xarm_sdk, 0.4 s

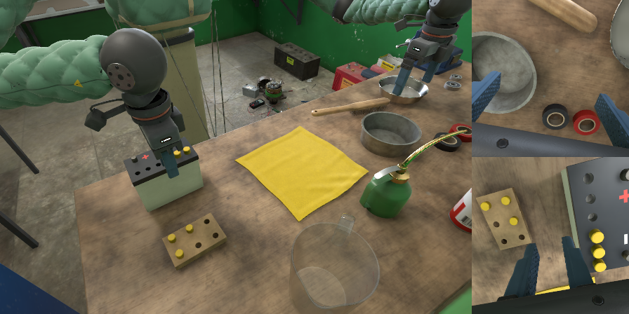R 768 -251 1033, 0 0 -100, -100 -3 0, 28. L 808 420 1021, 0 0 -100, 0 100 0, 110. Base. Camera 1150 -291 1396, -64 31 -70, 48 88 -5
right.set_servo_cartesian([768.0, -250.9, 1032.7, 179.8, 0.1, -88.3])
right.set_gripper_position(217)
left.set_servo_cartesian([807.8, 420.0, 1020.7, -180.0, -0.2, 180.0])
left.set_gripper_position(850)
base.move(0.0, 0.0, 0.0)

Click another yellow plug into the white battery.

right.set_servo_cartesian([828.3, -258.3, 971.8, 180.0, 0.0, -88.5])
left.set_servo_cartesian([807.8, 420.0, 1020.7, -179.9, -0.2, 180.0])
base.move(0.1, 0.2, 0.0)
